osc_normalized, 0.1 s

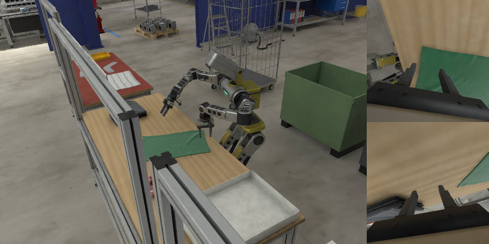R 554 -226 877, 61 15 -78, -13 99 9, 53. L 342 243 917, 1 0 -100, 99 -12 0, 57. Base. Camera 785 1776 1977, -17 -84 -51, -97 23 -6

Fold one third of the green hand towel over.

[-0.066, 0.070, 0.018, 0.022, 0.034, -0.096, 0.04, 0.000, 0.000, 0.000, 0.000, 0.000, 0.000, -0.04, 0.000, 0.000, 0.000]
